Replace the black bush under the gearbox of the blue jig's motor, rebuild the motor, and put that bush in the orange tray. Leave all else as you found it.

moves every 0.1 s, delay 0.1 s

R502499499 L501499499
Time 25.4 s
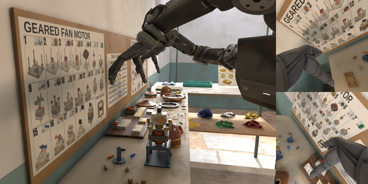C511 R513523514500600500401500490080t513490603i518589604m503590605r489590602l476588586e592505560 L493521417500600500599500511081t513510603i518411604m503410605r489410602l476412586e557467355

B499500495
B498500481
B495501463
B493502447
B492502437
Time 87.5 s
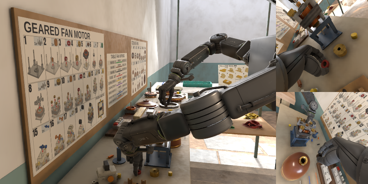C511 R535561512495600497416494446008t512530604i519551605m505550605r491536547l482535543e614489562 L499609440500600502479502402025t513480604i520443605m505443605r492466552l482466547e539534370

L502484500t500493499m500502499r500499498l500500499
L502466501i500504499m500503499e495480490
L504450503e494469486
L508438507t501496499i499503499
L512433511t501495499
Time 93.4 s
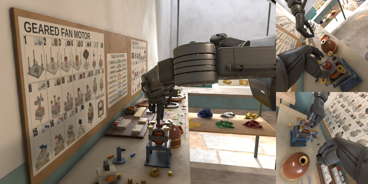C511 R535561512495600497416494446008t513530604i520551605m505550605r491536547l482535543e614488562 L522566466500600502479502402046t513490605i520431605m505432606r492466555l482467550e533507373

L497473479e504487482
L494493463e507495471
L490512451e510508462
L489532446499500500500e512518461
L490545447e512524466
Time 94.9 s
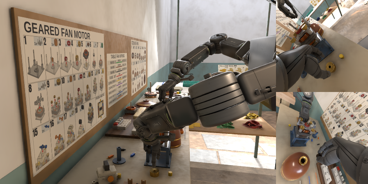C511 R535561512495600497416494446008t513530604i520551605m505550605r491536547l482535543e614489562 L515597437500600500479500402046t513490605i520431605m505432606r492466555l482467550e540522355

hold
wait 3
Rt500507497i499495498
hold
hold
hold
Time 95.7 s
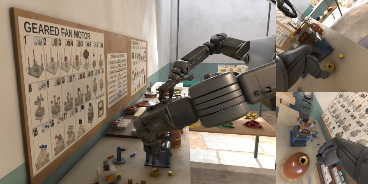C511 R535561512495600497416494446008t513530604i520550605m505550605r491536547l482535543e614489562 L515598437500600500479500402046t513490605i520431605m505432606r492466555l482467550e540523355

hold
L500505500
L499512500
L499521500
L499526499
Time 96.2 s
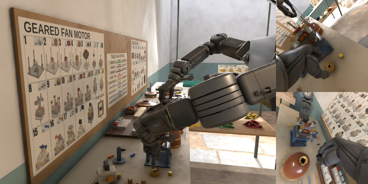C511 R535561512495600497416494446008t512530604i520550605m505550605r491536547l482535543e614489562 L515599437500600500479500402046t513490605i520431605m505432606r492466555l482467550e540523356

L499524499
L500519499
L501512500
hold
hold
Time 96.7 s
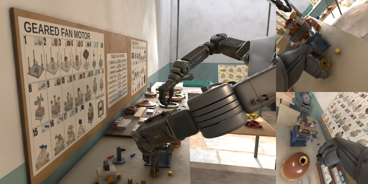C511 R535561512495600497416494446008t512530604i520550605m505550605r491536547l482535543e614489562 L514607437500600500479500402046t513490605i520431605m505432606r492466555l482467550e541529358

L501500499
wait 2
Lt500495500i500505500m500505500
hold
Lt500495500i500505500m500506500
Lt500496500i500506500m500506500
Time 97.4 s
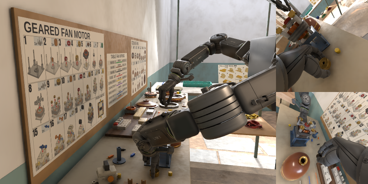C511 R535561512495600497416494446008t512530604i520550605m505550605r491536547l482535543e614489562 L515608437500600500479500402040t513487605i520435606m505435606r492466555l482467550e541529358

Lt500496500i500506500m500506500
Lt500496500i500506500m500506500
Lt499500500i500501500m500503500
Lt500488498i499506499m500505498l500500499
Lt502477494i499511497m500509496r500500498l500500498
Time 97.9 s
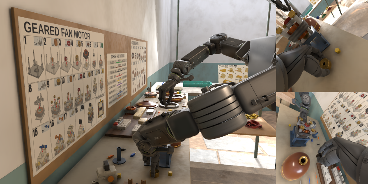C511 R535561512495600497416494446008t512530604i520550605m505550605r491536547l482535543e614489562 L515608437500600500479500402031t513485605i520441606m505442606r492466555l482467550e541529358

Lt503468489i498515495m500513494
L501495499r500500497l501500498
L501488499t503470489i498517495m499515494l501500498
Rt502508498 L501473500r500500498
L502457503r500500498l500500498e496475493
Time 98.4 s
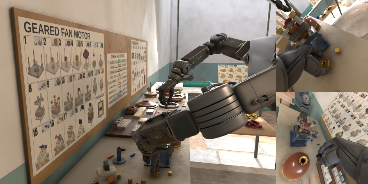C511 R535561512495600497416494446008t512530604i520550605m505550605r491536547l482535543e614489562 L515607437500600500479500402027t513482604i520441605m505443605r492466552l483467548e541529358

L503443507e494466494
L504435512r500500498l500500498e493463497
L506432519e492464503
L507433525r499499498l500500498e492464507
L509435532
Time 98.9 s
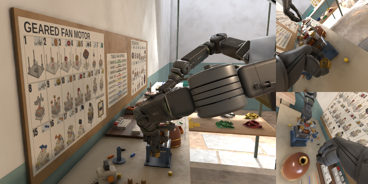C511 R535561512495600497416494446008t513530604i520551605m505550605r491536547l482535543e614489562 L515587440499600500479500402027t513482604i521441606m504443605r492467550l482467545e539517355

L511438537
L512442543
L513448547t504471489i496518494r500499499l500499499
L513459547e490477538
L511475541
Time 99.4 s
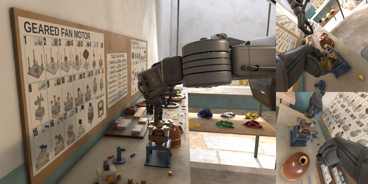C511 R535561512495600497416494446008t513530604i520551605m505550605r491536547l482535543e614489562 L519563454500600500479500402027t513482604i521441606m504443605r491466548l482467543e535505363

L508493530
L505511516m501513495r500499499l500499500
L503517506
L502514501
hold
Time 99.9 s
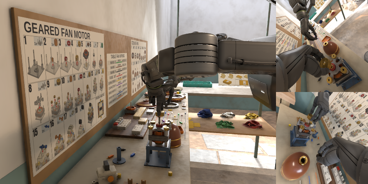C511 R535561512495600497416494446008t513530604i520551605m505550605r491536547l482535543e614489562 L522560466500600500479500402027t514482604i519441605m504443605r492464547l482465543e533502373

L501503499
Lt501470490
hold
hold
hold
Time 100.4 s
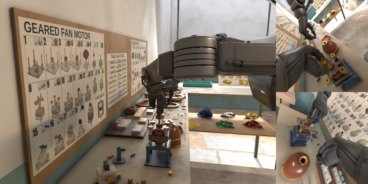C511 R535561512495600497416494446008t513530604i520551605m505550605r491536547l482535543e614489562 L522563466500600500479500402027t513482604i519441605m505443605r492464547l482465543e533504373

hold
hold
L501500500
L500501500
L500505500
L500509500
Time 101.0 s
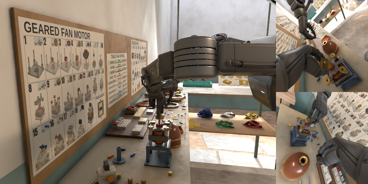C511 R535561512495600497416494446008t513530604i520551605m505550605r491536547l482535543e614489562 L522563466500600500479500402027t512482605i519441605m505443605r492464547l482465543e533504374

L501515499
L501519499
L501521499
Rt500507498i499496499 L501520499
L501519499e500510503
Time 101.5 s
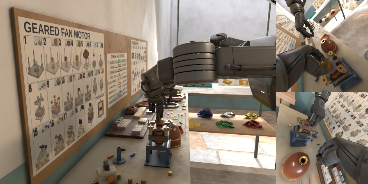C511 R535561512495600497416494446008t513530604i520551605m505550605r491536547l482535543e614489562 L521568467500600500479500402027t512482605i519441605m505443605r492464547l482465543e533507374

L501516499e500508503
Le500505503
hold
L501500498
L501495498
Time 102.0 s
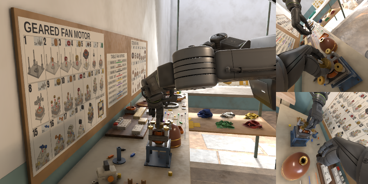C511 R535561512495600497416494446008t513530604i520551605m505550605r491536547l482535543e614488562 L521573467499600501479501402027t512482605i519442605m505444605r492464547l482465543e533509375

L501493498
hold
hold
hold
hold
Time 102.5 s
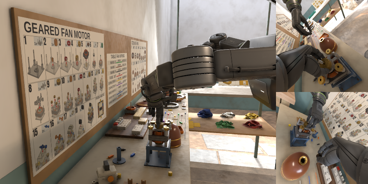C511 R535561512495600497416494446008t513530604i520551605m505550605r491536547l482535543e614488562 L521572467500600500479500402027t512482605i519441605m505443606r492464547l482465543e533509375

Lt502477493i499513497m500511496
Lt501492499i500505499m500504499
Lt500501500i500499500m500499500
Lt500501500
Lt500501500i499498500m500498500
Lt500502500i499498500m500498500
Lt500505499i500495499m500494499r500501501l500500501
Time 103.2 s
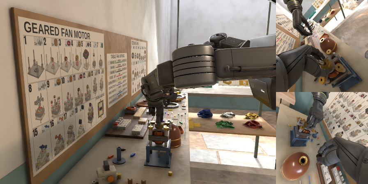C511 R535561512495600497416494446008t513530604i520551605m505550605r491536547l482535543e614488562 L521571467500600500479500402032t512484605i520439606m505441606r492464547l482465543e533508375

Lt500509499i500490499m500489499r500502503
L501500499t500509500i501489500m500488500r500501505l500502504
Li500494500m500492500r500501503l501503504
Lt500502500r500500502l501501504
Lr500500502l501500503
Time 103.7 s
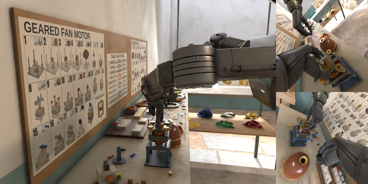C511 R535561512495600497416494446008t513530604i520551605m505550605r491536547l482535543e614488562 L521571467500600500479500402054t512494604i520427605m505428606r492466551l482467546e533508375

hold
Lr500500502
L501498499r500500502l500500501
L501491499
L501482499r500500502
Re498501499 L501472499e500484499
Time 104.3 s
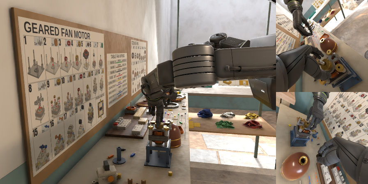C511 R535561512495600497416494446008t513530604i520551605m505550605r491536547l482535543e614488562 L521570467500600500479500402054t512494604i519428605m505427605r492466554l482467550e533508375

L499465498
L492468491500498500500
L481477483500496500500
L467493471500493500500
L455508462501490500500
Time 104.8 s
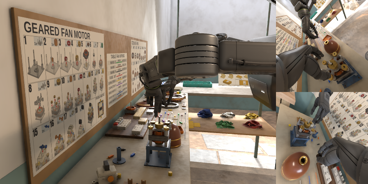C511 R535561512495600497416494446008t513530604i520551605m505550605r491536547l482535543e614488562 L518559464500600500481500402054t512494604i519428605m505427605r492466556l482467550e533502372

L447519456501486500500e505514477
L444526454502483500500
L445531454501481500500
L446534455501480501500
L447537455501480501500
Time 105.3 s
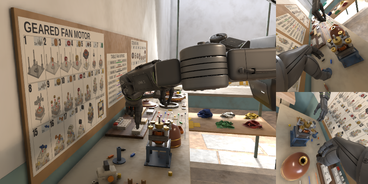C511 R535561512495600497416494446008t513530604i520551605m505550605r491536547l482535543e614488562 L498567448500600502501502400054t512494604i519428605m505427605r492466556l482467550e535508364

L447539456501480501500
L449542457501482501500e501527504
L453544460501485501500e501528510
L463541468501488501500
L474535478500491501500
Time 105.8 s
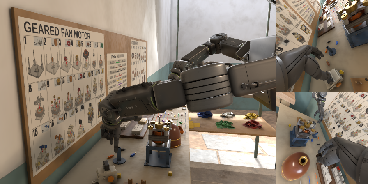C511 R535561512495600497416494446008t513530604i520551605m505550605r491536547l482535543e614489562 L477583432500600504525504403054t512494604i519428605m505427605r492466556l482467550e536517362

L486524488
L494513494
hold
hold
hold
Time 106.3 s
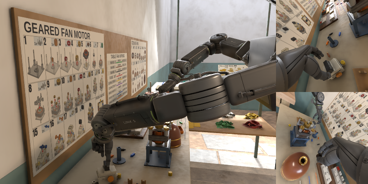C511 R535561512495600497416494446008t513530604i520551605m505550605r491536547l482535543e614489562 L472591428499600504530504405054t512494604i519428605m505427605r492466556l482467550e537524366

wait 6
L501498500
hold
hold
hold
L501506499
L501512499
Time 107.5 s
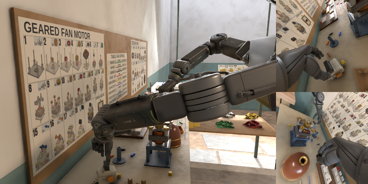C511 R535561512495600497416494446008t513530604i520551605m505550605r491536547l482535543e614489562 L472590428499600503530504405054t512494604i519428605m505427605r492466556l482467550e536523366

L500521499500499500500
L500525499
L501525500
L501520500
hold
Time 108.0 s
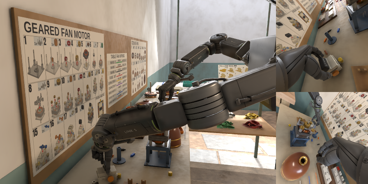C511 R535561512495600497416494446008t513530604i520551605m505550605r491536547l482535543e614489562 L472599428499600503531503405054t512494604i519428605m505427605r492466556l482467550e537528369

L501505500
hold
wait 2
Lt500496500i500503500m500503500
Lt500494500i500506500m500505500
hold
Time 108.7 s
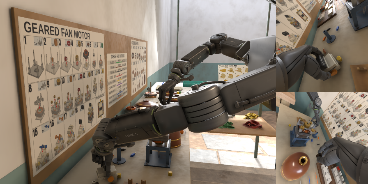C511 R535561512495600497416494446008t513530604i520551605m505550605r491536547l482535543e614489562 L472601428499600503531504405053t512493604i519428605m505427605r492466556l482467550e537530370

Lt500495500i500505500m500505500
Lt500496500i500505500m500505500
Lt500496500m500505500
Lt500501500i501500500m500505500
Lt501497500i500501500m500502499
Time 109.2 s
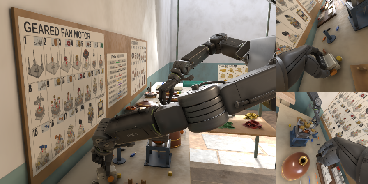C511 R535561512495600497416494446008t513530604i520551605m505550605r491536547l482535543e614489562 L472601428499600503531504405040t512488604i520435605m505435606r492466556l482467550e537530370

Lt501489499i500504500m500504499r500500498l500500499
Lt501482497i499508499m500506498l500500498
L502498499t501481497i499508499m500508498r500500497
L502491499t501481496i499510498m500510497l501500498
L502482500r500500498l501499498
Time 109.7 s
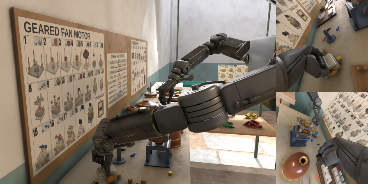C511 R535561512495600497416494446008t513530604i520551605m505550605r491536547l482535543e614489562 L472601428499600503531504405037t513486604i520436605m505436605r492466553l482467548e537530370

L508469505501502500500r500500498e497480488
L516460511501505500500r500500498l500500498
L525453517500507500500
L531452522500509500500r500500498l500500498
L536453525500511500500
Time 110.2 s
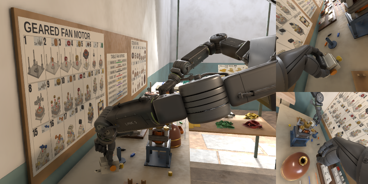C511 R535561512495600497416494446008t513530604i520551605m505550605r491536547l482535543e614488562 L475590431499600504528504404037t512486604i520436605m505436605r492466551l482466545e537523365

L538454526500512499500e499472491
L540456528500513499500r500499498l500499499e498474496
L540456529500514499500e497474501
L541458530500515499500
L541458530500516499500
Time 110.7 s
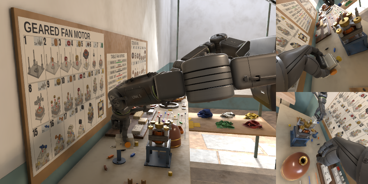C511 R535561512495600497416494446008t513530604i520551605m505550605r491536547l482535543e614489562 L489573441499600504513504401037t512486604i520436605m505436605r492465548l482465544e536512361

Rt502508498 L542460531500516499500
L543461531500515500500r499499499l500500499
L544463532500514500500
L545465533501513500500e496481516
L546469533501512499500
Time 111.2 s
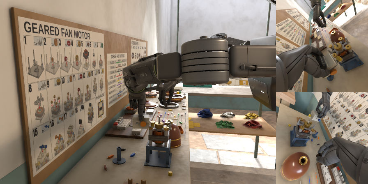C511 R535561512495600497416494446008t513530604i520551605m505550605r491536547l482535543e614488562 L504558453500600503493503400037t512486604i520436605m505436605r491465547l482465543e535504363

L545475532500510499500
L538488526500508499500
L528501519
L516506510501503500500
L508505504
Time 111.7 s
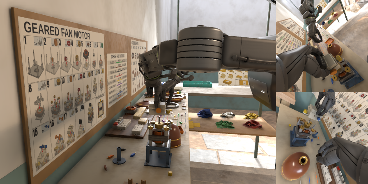C511 R535561512495600497416494446008t513530604i520551605m505550605r491536547l482535543e614488562 L520550465501600504480504402037t512486604i520436605m505436605r491464547l482465542e534499370

Rt500507497
hold
hold
hold
L501499499
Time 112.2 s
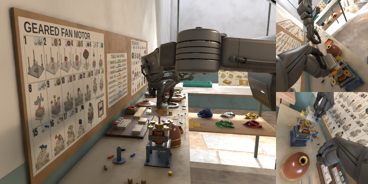C511 R535561512495600497416494446008t513530604i520551605m505550605r491536547l482535543e614488562 L522552466501600504479504402037t512486604i520436605m505436605r491464547l482465542e533500371

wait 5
L501500498
hold
hold
hold
hold
L501499500498500499500
L500501501497500498500
L500504501
L500508500
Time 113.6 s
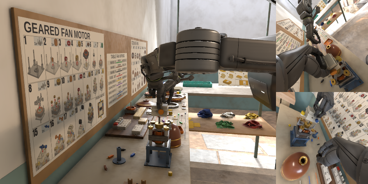C511 R535561512495600497416494446008t513530604i520551605m505550605r491536547l482535543e614488562 L522552466502600502479503402037t512486604i520436605m505436605r491464547l482465542e533500372

L501512499
L501514499
L501515499e499508503
L501515499e499505504
L501514499
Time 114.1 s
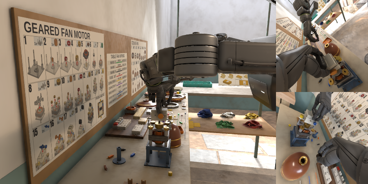C511 R535561512495600497416494446008t513530604i520551605m505550605r491536547l482535543e614488562 L522557466503600501479502402037t512486604i520436605m505436605r491464547l482465542e533502373

L501512498
L501508498
hold
Lt500481496i500510498m500509498r500499500
L501500499
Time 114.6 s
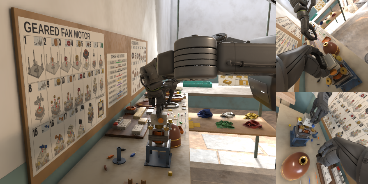C511 R535561512495600497416494446008t513530604i520551605m505550605r491536547l482535543e614488562 L522561466503600502479502402037t512486604i520436605m505436605r491464547l482465542e533503373

hold
hold
Lt500490498i499505499m500505499
Rt500506498i499495498 Lt501500500i499500500m500501500
Lt500501500i500499500m500499500
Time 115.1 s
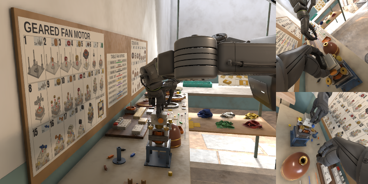C511 R535561512495600497416494446008t513530604i520551605m505550605r491536547l482535543e614488562 L522561466502600502479502402038t512486604i520436605m505436605r491464547l482465542e533503373

Lt500501500i500498500m500498500
Lt500501500i500498500m500498500
Lt500502500i500497500m500497500
Lt500507500i500493500m500493500r500502502l500500501
Lt500506500m500494500r500501503l500501504
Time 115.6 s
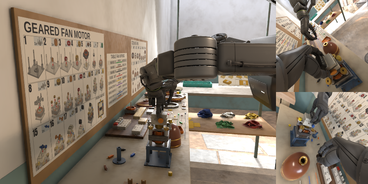C511 R535561512495600497416494446008t512529604i520550605m505550605r491536547l482535543e614488562 L522561466503600502479502402044t512489604i520433605m505433605r491464547l482465542e533504373

Lt500504500r500502506l500501503
Lr500500504l501501505
Lr500500502
Lr500500502l501501503
L501496499
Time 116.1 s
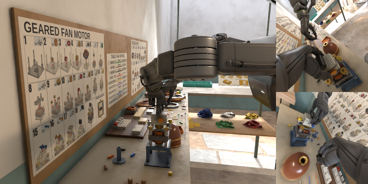C511 R535561512495600497416494446008t512529604i520550605m505550605r491536547l482535543e614488562 L522561466503600502479502402054t512494604i520427605m505428605r491465553l482467548e533504373

L501490499r500500502l500500501
L502480499l500500501
L504467500500500502500r500500501
L510463502500500504500
L517468506500501505500r500501501
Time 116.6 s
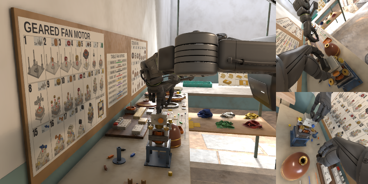C511 R535561512495600497416494446008t512529604i520550605m505550605r491536547l482535543e614488562 L522555467502600502479502402054t512494604i520427605m505427605r491466555l482467550e533501373

L525486510501500506500e501481507
L532509514501500507500e500486512
L533527514501500507500e499491515
L528536511500500506500e498499517
L520534507500501504500
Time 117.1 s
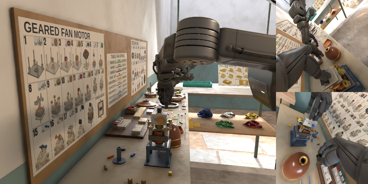C511 R535561512495600497416494446008t512529604i520550605m505550605r491536547l482535543e614488562 L531554471493600502479500402054t512494604i520427605m505427605r491466556l482467550e533494375

L511527502
L506519500
Rt502507498i499496499m500496498 L502513499501500501500
L502510499
L502508500
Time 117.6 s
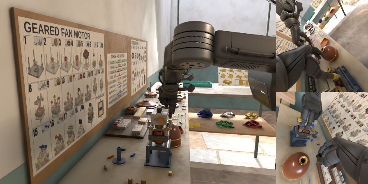C511 R535561512495600497416494446008t513529604i520550605m505549604r491536547l482535543e614489562 L535564473490599502479500402054t512494604i520427605m505427605r491466556l482467550e533496379

L502507500500500500500
L501508499t501499500
L500509499
Lt502497500
Lt502495501
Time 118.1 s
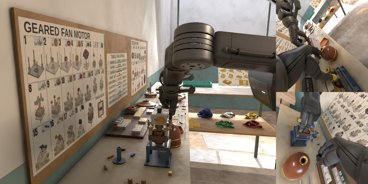C511 R535561512495600497416494446008t513529604i520551605m505549604r491536547l482535543e614488562 L535565473489599501479499402057t511497604i520427605m505427605r491466556l482467550e532497380

hold
Rt500507498m500498499 L499506498t502494501
L499504498t503493501
L499501497
L500497497t503492501
